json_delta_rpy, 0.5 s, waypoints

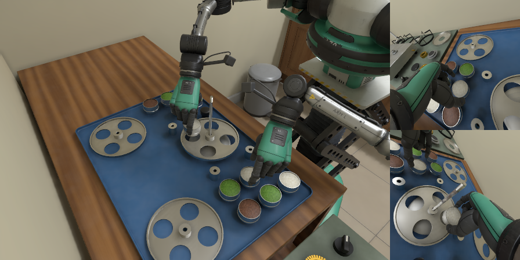R 572 -40 899, -1 -1 -100, 64 77 -1, 31, tips 15 15 124, 15 77 125, 7 45 63, -10 43 56, -22 42 51. L 504 167 886, 17 -16 -97, -64 -76 1, 43, tips 15 -7 125, 15 -86 125, 6 -43 74, -10 -41 66, -21 -39 59. Camera 814 461 1410, -32 -64 -69, -89 45 -1

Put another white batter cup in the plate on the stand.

{"right": {"position": {"x": 0.9, "y": 1.8, "z": -14.0}, "rotation": {"roll": 0.0, "pitch": 0.0, "yaw": -0.4}, "grip": 0.17, "thumb": {"thumb_x": 1.3, "thumb_y": 18.6, "thumb_z": -3.0}, "index": {"index_x": 1.7, "index_y": -17.8, "index_z": -3.0}, "middle": {"middle_x": 0.0, "middle_y": -0.4, "middle_z": 0.2}, "ring": {"ring_x": -0.3, "ring_y": -0.6, "ring_z": 0.3}, "little": {"little_x": 0.4, "little_y": 0.0, "little_z": -0.1}}, "left": {"rotation": {"roll": 0.0, "pitch": -0.1, "yaw": 0.1}, "grip": 0.45, "thumb": {"thumb_x": 0.1, "thumb_y": 0.3, "thumb_z": 0.0}, "index": {"index_x": 0.0, "index_y": -0.2, "index_z": 0.0}, "middle": {"middle_x": 0.0, "middle_y": 0.0, "middle_z": 0.1}, "ring": {"ring_x": -0.1, "ring_y": 0.2, "ring_z": 0.3}, "little": {"little_x": -0.4, "little_y": -0.1, "little_z": 0.3}}}
